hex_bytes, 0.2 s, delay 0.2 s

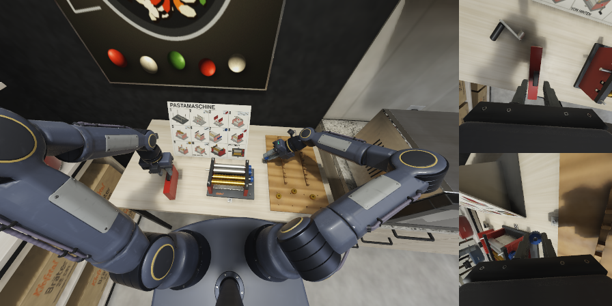R 198 666 442, -65 76 5, 76 65 -6, 24. L -281 599 314, 0 100 0, 100 0 8, 32. Base. Head -3 55. Camera 1595, 0 82 57, 100 0 0

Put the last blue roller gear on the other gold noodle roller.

6AE7868319CE8017E1FFF800800800800800800B58800800800800800
